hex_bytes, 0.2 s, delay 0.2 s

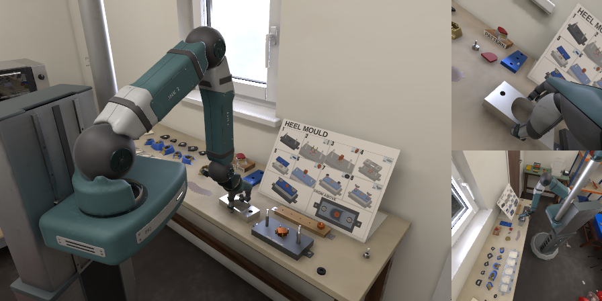R 37 661 940, -9 99 10, 76 0 65, 36, tips 15 11 124, 15 81 125, 6 43 67. Base. Camera 682, -1 43 90, 100 2 0

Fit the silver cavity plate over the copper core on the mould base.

80D7FE8028217066A5C8A8008008008008008008008007EE800800800
